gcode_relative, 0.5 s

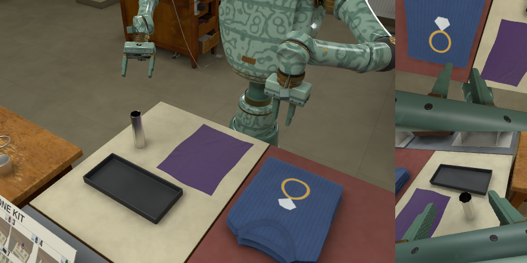R 469 -289 281, 72 42 -54, 50 -86 0, 87. L 477 278 327, 0 0 -100, 2 -100 0, 30. Base. Camera 1224 511 898, -63 -44 -64, -57 82 0

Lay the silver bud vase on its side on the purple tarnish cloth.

T1 G91 G1 X-0.9 Y-0.1 Z-43.7
T2 G91 G1 X0.4 Y0.6 Z-43.9
